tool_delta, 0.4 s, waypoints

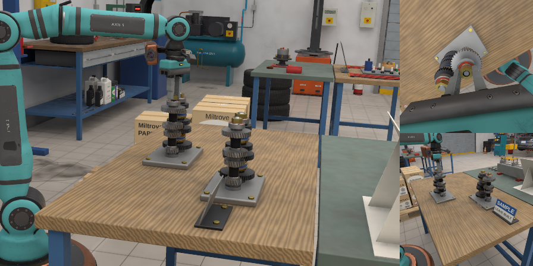R -75 301 1836, 0 100 0, -59 0 -80, 26. Base. Camera 536, 1 23 97, 100 -5 0

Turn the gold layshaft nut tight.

R500500499500500522488 B500500500
